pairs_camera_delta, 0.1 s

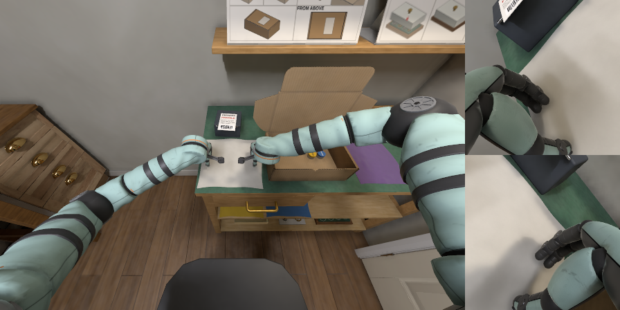R 89 16 653, 0 61 79, -2 -79 61, 45, tips 13 10 105, 18 68 106, 3 68 105. L -100 16 653, 0 61 79, 1 79 -61, 45, tips 13 -11 104, 18 -68 105, 4 -68 105. Base. Head 0 43. Camera 537, 0 -62 -79

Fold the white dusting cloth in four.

R: position x=+0 y=+2 z=+2 rotation rx=-0.2 ry=+0.1 rz=+0.0 grip=-15 thumb thumb_x=+1 thumb_y=+14 thumb_z=-2 index index_x=+0 index_y=-8 index_z=-1 middle middle_x=+1 middle_y=-5 middle_z=-1 | L: position x=+0 y=+1 z=+2 rotation rx=-0.1 ry=+0.0 rz=+0.0 grip=-5 thumb thumb_x=+0 thumb_y=-2 thumb_z=+0 index index_x=+0 index_y=+2 index_z=+0 middle middle_x=+0 middle_y=+0 middle_z=+0 | head pan=-0.1 tilt=+0.0
